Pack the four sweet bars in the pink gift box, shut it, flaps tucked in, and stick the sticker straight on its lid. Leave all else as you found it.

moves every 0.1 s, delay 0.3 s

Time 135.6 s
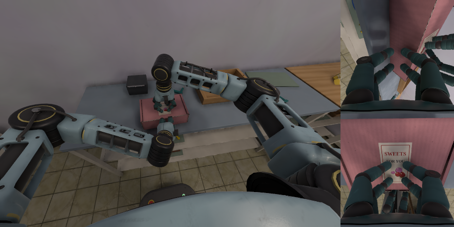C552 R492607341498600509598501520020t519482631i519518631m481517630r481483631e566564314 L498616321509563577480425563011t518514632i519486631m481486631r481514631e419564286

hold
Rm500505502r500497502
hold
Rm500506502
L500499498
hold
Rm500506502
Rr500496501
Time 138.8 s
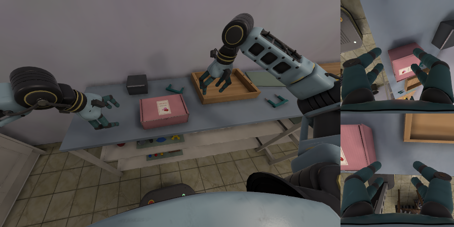C552 R545583349497600509598501521060t519462631i519538631m481538631r481462631e602554298 L442590316522590537490465593059t518538631i519462631m481462631r481538631e375547242

hold
hold
hold
hold
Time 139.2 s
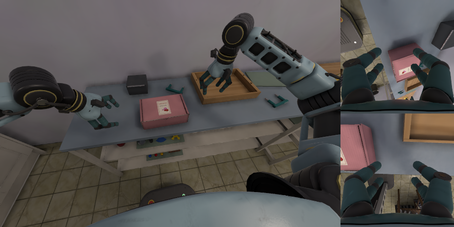C552 R545583349498600509598500520060t519462631i519538631m481538631r481462631e602554298 L442590316522590537490465593059t518538631i519462631m481462631r481538631e375547242

hold
hold
hold
hold
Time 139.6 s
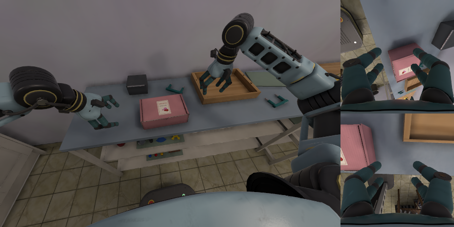C552 R545583349498600509598500520060t519462631i519538631m481538631r481462631e602554298 L442590316522590537490465593059t518538631i519462631m481462631r481538631e375547242

done
